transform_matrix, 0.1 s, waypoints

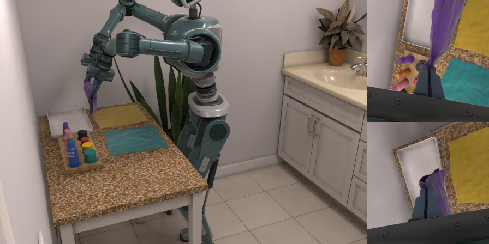R 523 -157 216, 39 -9 -92, -91 -18 -37, 2. L 489 32 216, 40 -8 -91, -91 -20 -38, 2. Base. Camera 390 1714 785, -16 -90 -40, -98 18 -1
right matrix: 0.134 -0.911 0.390 0.523 -0.979 -0.182 -0.089 -0.157 0.152 -0.370 -0.917 0.216; gripper: 0.002
left matrix: 0.154 -0.905 0.396 0.489 -0.977 -0.200 -0.077 0.032 0.149 -0.375 -0.915 0.216; gripper: 0.002
base: 0.000 0.000 0.000

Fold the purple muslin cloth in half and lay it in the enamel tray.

right matrix: 0.082 -0.876 0.476 0.567 -0.972 -0.175 -0.155 -0.194 0.219 -0.450 -0.866 0.193; gripper: 0.000
left matrix: 0.094 -0.867 0.489 0.533 -0.973 -0.185 -0.140 -0.004 0.212 -0.463 -0.861 0.193; gripper: 0.000
